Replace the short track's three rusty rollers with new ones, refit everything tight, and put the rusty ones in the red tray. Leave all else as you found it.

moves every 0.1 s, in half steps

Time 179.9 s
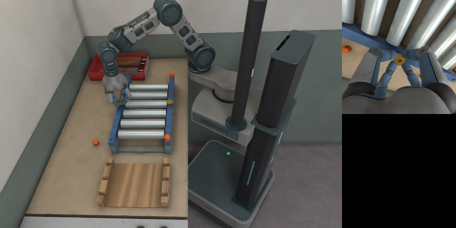C545 R430707482500600500453500412021t500482657i521500657m500522657r481500657e492613504

R495500497499614502500i468501480m502468480r529501482
R493500497500612500500t501520489i468501480m502468480r529501482
R492500498502612501500i468501480m502468480r529501482
R492500498501614503500i468501480m502468480r529501482
R492500498499614502500t501521489i468501480m503468480r529501482
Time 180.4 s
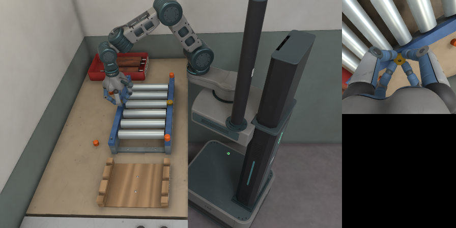C545 R430708482500600500400500494021t500482657i521500657m500522657r481500657e491612502

R491500500499614502500t501521489i468501480m503468480r529501482
R491500500501614503500t501521489i468501480m503468480r529501482e496502498
R491500500501614503500t501521489i468501480m503469481r529501482e498500499
R490500502499614502500i469501480m503469480r530501481
R490502502499614502500t501521489i469501480m503468480r529501481
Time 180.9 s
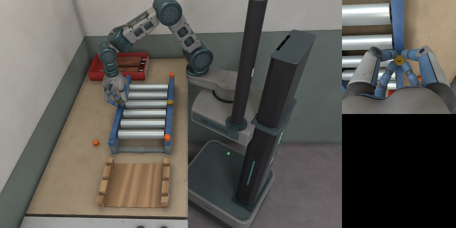C545 R430708481501600500444500583021t500481657i520500657m500522657r480500657e491611501

R492500503501614503500i469501480m503468480r530501481
R492500503501614503500m503468480r530501481
R494500504499614502500m503468480r530501481
R494500504499614502500t501521489m503468480r530501481
R494500504502614501500t501521489m503468480
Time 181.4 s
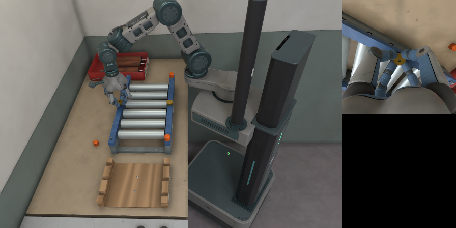C545 R430708481500600500542500591021t500482657i520500657m500522657r480500657e491610499

R496500505502614501500t501521489m503468480
R496502505500606500500t501516492i476500486m502475486r523500487
R496502505500568500500t500505497i491500496m501491496r508500496
R496500503502526501500t500499500i501500500m500501500r499500500
Rt500496500i503500500m500503500r497500500
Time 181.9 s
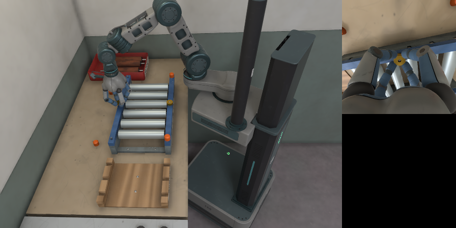C545 R429708481500600500587500550025t500480657i522500657m500524657r478500657e491609497

R498502504500494500500t500495500i505500500m500504500r496500500
R499502502500456500500t500491500i507500500m500506500r494500500
R499500502500416500500t500494500i504500500m500506500r494500500
R502498501500394500500m500501500
R502498501500390500500m500498500r499500500
